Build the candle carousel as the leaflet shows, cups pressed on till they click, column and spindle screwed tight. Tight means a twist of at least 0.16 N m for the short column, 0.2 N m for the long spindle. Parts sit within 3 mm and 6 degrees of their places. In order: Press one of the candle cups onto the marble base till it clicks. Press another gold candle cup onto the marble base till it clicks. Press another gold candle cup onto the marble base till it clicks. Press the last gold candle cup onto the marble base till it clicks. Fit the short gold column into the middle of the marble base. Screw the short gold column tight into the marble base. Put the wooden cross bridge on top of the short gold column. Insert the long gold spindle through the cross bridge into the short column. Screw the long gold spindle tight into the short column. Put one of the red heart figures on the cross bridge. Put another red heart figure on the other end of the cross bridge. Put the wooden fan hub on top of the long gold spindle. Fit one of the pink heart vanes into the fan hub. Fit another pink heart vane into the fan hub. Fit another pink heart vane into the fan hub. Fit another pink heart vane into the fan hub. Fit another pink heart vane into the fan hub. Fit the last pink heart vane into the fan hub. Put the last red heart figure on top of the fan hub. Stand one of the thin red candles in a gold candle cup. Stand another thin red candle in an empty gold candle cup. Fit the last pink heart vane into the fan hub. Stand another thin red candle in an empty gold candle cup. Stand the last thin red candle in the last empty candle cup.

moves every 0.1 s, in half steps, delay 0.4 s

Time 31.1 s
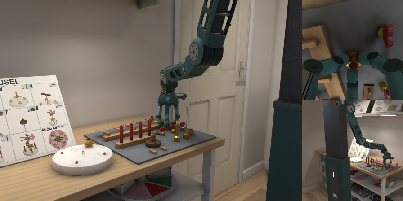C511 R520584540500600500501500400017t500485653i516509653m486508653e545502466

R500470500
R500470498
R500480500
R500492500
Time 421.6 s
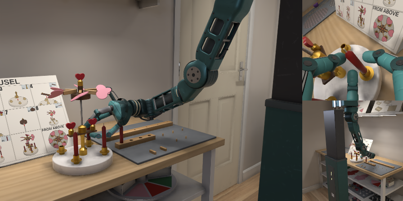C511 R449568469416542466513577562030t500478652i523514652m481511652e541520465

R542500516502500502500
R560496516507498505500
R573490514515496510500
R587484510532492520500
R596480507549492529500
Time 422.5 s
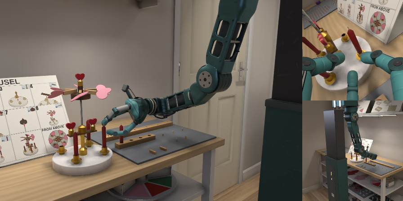C511 R465565474413539468505570572030t500477652i520512652m480512652e553524460

R522540535555508497500
R500536528539506495500
R494522515521504495500
R497508506508502497500
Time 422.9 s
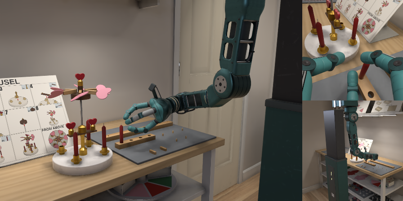C511 R482564477408535481494536593030t500477652i520512652m480512652e563526449

R500500500
hold
R496500499
R478506499
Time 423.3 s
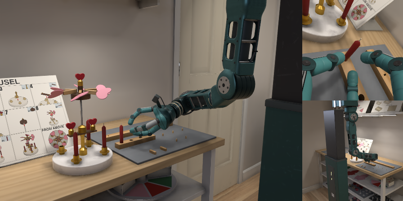C511 R486572485409540499499501600030t500477652i520512652m480512652e564526447

R458512500
R451514502
R457510502
R476506501
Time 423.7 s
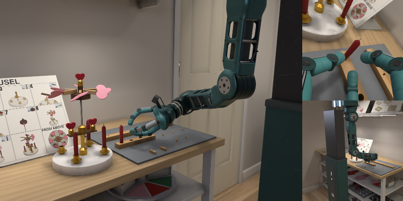C511 R486572485409541499499499600030t500477652i520512652m480512652e565526447

hold
hold
hold
hold
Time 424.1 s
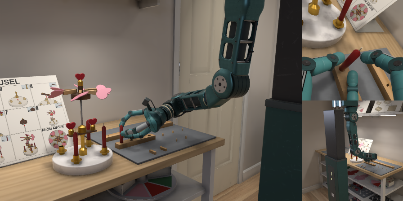C511 R476575485409541499499500600030t500477652i520512652m480512652e561526451

Rt500502500i499499500m502499500
Rt500504500i497498500m504498500
Rt500505500
Rt500505500i497498500m504498500
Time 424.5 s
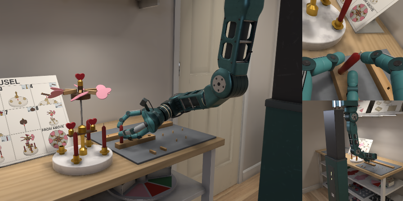C511 R475575485409541499499500600030t500477652i520512652m480512652e561526452

Rt500505500i497498500m504498500
Rt500505500i497498500m504498500
Rt500499500i499499500m502499500
Rt500503498i496498498m504498498
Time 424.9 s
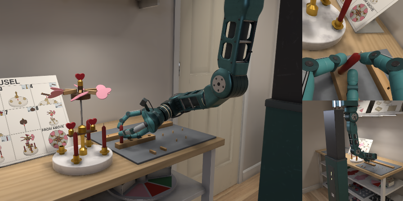C511 R475575485409541499499500600023t500481652i518510652m483510652e561526452

Rt500507497i492495496m508496496
Rt500510496i490494495m510494494
R500498500
R500486500t500509496m510494495
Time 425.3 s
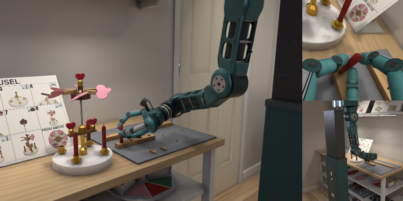C511 R475575485409541499499500600019t500483653i517510653m485509653e561526451

R500474500m509495496
R500466500
R500464500
R500476500
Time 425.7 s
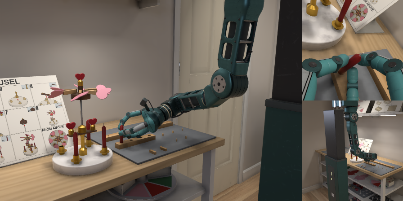C511 R475575485409541499499500600014t500484652i514508651m487507651e561526451

R500492500500498502500
R500500500
hold
R500496500i493495496m508494495
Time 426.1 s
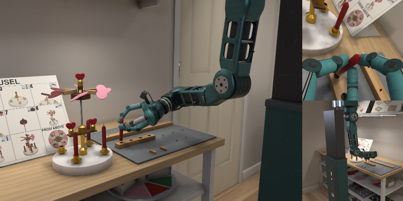C511 R475568485409541500499499600014t500484652i514508651m487507652e562526449

R497476504507500505500i493495496m508494495
R495452509515500510500i494495497m508494496
R494426515522498515500i494495497m507494496
R491406519528498520500i494495497m507494496
